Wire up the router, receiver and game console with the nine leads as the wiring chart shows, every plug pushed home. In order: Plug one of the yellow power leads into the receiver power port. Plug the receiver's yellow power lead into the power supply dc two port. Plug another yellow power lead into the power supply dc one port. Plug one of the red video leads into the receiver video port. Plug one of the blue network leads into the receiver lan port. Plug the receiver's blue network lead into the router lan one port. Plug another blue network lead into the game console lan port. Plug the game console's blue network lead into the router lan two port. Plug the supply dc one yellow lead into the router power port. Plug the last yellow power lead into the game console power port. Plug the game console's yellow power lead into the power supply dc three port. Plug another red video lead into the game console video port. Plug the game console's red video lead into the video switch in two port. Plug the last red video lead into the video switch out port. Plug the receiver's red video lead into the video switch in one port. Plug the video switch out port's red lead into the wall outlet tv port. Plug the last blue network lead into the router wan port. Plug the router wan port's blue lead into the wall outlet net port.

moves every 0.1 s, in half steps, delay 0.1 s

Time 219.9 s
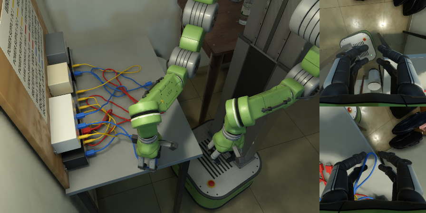C551 R494697349502600499476499403027t518478647i518522646m482522646r482478646e524650418 L555698352499600500402500480020t518518647i518482647m482482647r482518647e619647394

hold
hold
hold
R502498503
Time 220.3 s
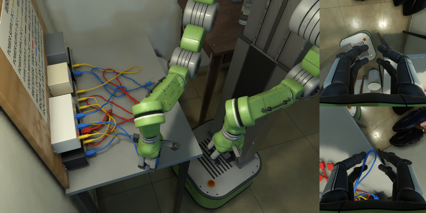C551 R494696348500600500476500403027t518478647i518522646m482522646r482478646e524649418 L555698352499600500402500480020t518518647i518482647m482482647r482518647e619647394

Rt500498500i500502500m500502500r500498500
R506504501t500493500i500507500m500507500r500493500
R511514498t500493500
R523522494
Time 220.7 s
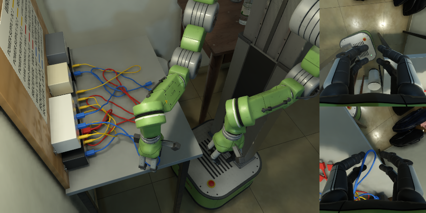C551 R495697348500600500476500403035t518474647i518525646m482526647r482474646e524650418 L555698352499600500402500480020t518518647i518482647m482482647r482518647e619647394

R536526493
R547522491500498500500
R554514491500496500500
R557502491498492501500
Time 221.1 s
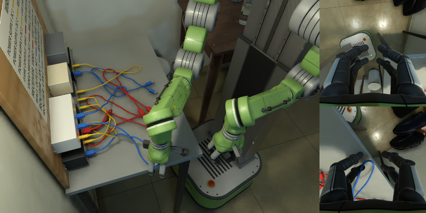C551 R503702346500600500477500403041t518471647i518529646m482529647r482471646e527651418 L555698352499600500402500480020t518518647i518482647m482482647r482518647e619647394

R552492495498488501500
R539488498500488500500
R526488499500490500500
R513494501500494500500
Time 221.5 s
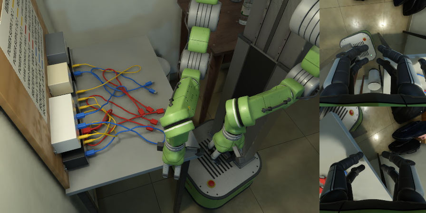C551 R513701345499600500485500401041t518471647i518529646m482529647r482471646e532652418 L555698352499600500402500480020t518518647i518482647m482482647r482518647e619647394

hold
R501498502
hold
hold
hold
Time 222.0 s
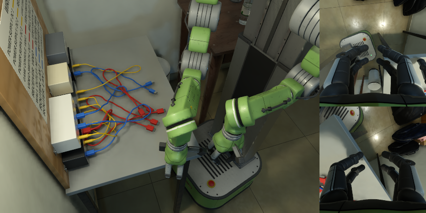C551 R514700345500600500487500401041t518471647i518529646m482529647r482471646e533652418 L555698352499600500402500480020t518518647i518482647m482482647r482518647e619647394

hold
R501498504
hold
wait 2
R499492517500488500500t500505500i500495500m500495500r500505500
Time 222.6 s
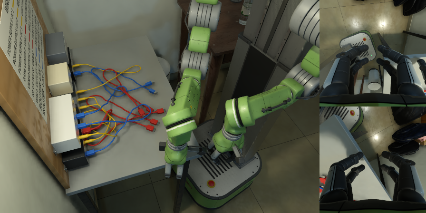C551 R513700345500600500487500401041t518471647i518529646m482529647r482471646e533652418 L555698352499600500402500480020t518518647i518482647m482482647r482518647e619647394

R500484536500472500500t500511500i500490500m500490500r500510500
R498474566499452498500t500512500i500488500m500488500r500512500
R498464590501434497500t500505498i500492498m500492498r500508498
R490466605502422496500t500519492i500472488m500472488r500528488
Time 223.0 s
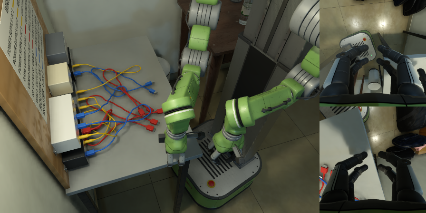C551 R513696355500600499514499401021t518482647i518519646m482519647r482481646e533654425 L555699352499600500402500480020t518518647i518482647m482482647r482518647e619647394

R484472609504416495500t500502500i500498500m500498500r500502500
R478478611507410493500t500512496i500483493m500483493r500517493
R473484611510408493500t500493503i500510505m500509504r500491504
R468490610513404494500t500494503m500508504r500492504
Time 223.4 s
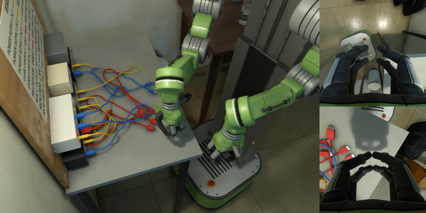C551 R509690378504600503570499429000t518492643i518505642m482506642r482494642e535653442 L555698353499600500402500480020t518518647i518482647m482482647r482518647e619647394

R461494608514402496500
R455498602517402496500
R450502595516402499500
R443506588518400502500m500501500r500499500
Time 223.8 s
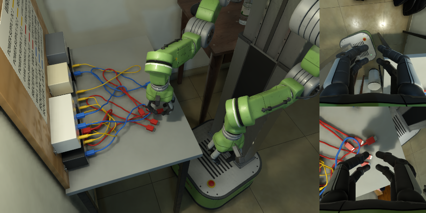C551 R499689403500599515600500502014t518485647i518515646m482515647r482485647e540642457 L555698353499600500402500480020t518518647i518482647m482482647r482518647e619647394

R439512581518402505500
R435522572517408508500
R437530561514418510500
R451530545510440508500
